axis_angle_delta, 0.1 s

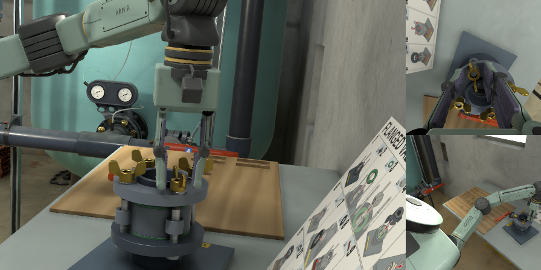R 830 -180 167, 0 0 -100, -98 -22 0, 36. Base. Camera 921 -909 376, -9 98 -20, 99 10 8

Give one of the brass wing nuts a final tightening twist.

position: 0.0 0.0 0.0; rotation: 0.07 -0.03 1.00 0.2; gripper: 1.3
base: 0.0 0.0 0.0
